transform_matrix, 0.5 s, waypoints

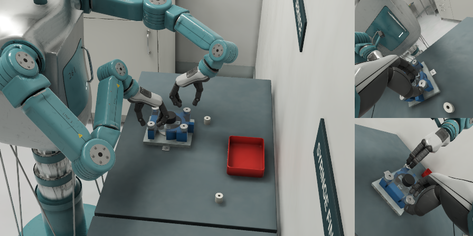R 368 -43 78, 1 0 -100, 99 17 1, 33, tips 15 22 124, 24 71 125, 7 71 125. L 472 45 101, -1 0 -100, 99 13 -1, 33, tips 15 -22 124, 24 -71 125, 6 -71 125. Base. Camera 600 -1296 1062, -9 79 -61, 99 12 0
right matrix: -0.172 0.985 0.006 0.368 0.985 0.172 0.001 -0.043 0.000 0.006 -1.000 0.078; gripper: 0.033; thumb: 0.015 0.022 0.124; index: 0.024 0.071 0.125; middle: 0.007 0.071 0.125
left matrix: -0.134 0.991 -0.008 0.472 0.991 0.134 -0.005 0.045 -0.003 -0.009 -1.000 0.101; gripper: 0.033; thumb: 0.015 -0.022 0.124; index: 0.024 -0.071 0.125; middle: 0.006 -0.071 0.125
base: 0.000 0.000 0.000

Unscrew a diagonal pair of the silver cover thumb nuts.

right matrix: -0.174 0.985 0.005 0.367 0.985 0.174 0.004 -0.042 0.003 0.006 -1.000 0.071
left matrix: -0.107 0.994 0.001 0.473 0.994 0.107 -0.004 0.046 -0.004 0.000 -1.000 0.070; middle: 0.007 -0.071 0.125
